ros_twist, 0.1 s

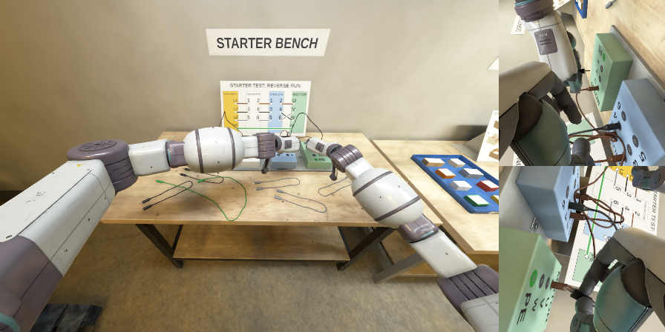R 883 -359 121, 79 -46 -40, 53 84 9, 0, tips 25 45 133, 27 70 135, 9 56 79. L 830 -164 154, 84 1 -54, -6 100 -7, 11, tips 24 -36 133, 26 -81 135, 9 -54 92. Base. Head 0 43. Camera 180 0 622, 73 0 -68, 0 -100 0

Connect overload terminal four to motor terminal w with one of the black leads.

right_twist: {linear: {x: -0.004, y: 0.004, z: -0.020}, angular: {x: -0.17, y: -0.13, z: 0.00}}
right_gripper: {position: 0.000}
right_thumb: {thumb_x: 0.000, thumb_y: 0.000, thumb_z: 0.000}
right_index: {index_x: 0.000, index_y: 0.000, index_z: 0.000}
right_middle: {middle_x: 0.000, middle_y: 0.000, middle_z: 0.000}
left_twist: {linear: {x: 0.000, y: 0.000, z: 0.000}, angular: {x: 0.00, y: 0.00, z: 0.00}}
left_gripper: {position: 0.011}
left_thumb: {thumb_x: 0.000, thumb_y: 0.000, thumb_z: 0.000}
left_index: {index_x: 0.000, index_y: 0.000, index_z: 0.000}
left_middle: {middle_x: 0.000, middle_y: 0.000, middle_z: 0.000}
cmd_vel: {linear: {x: 0.000, y: 0.000}, angular: {z: 0.00}}
head: {pan: 0.00, tilt: 0.00}
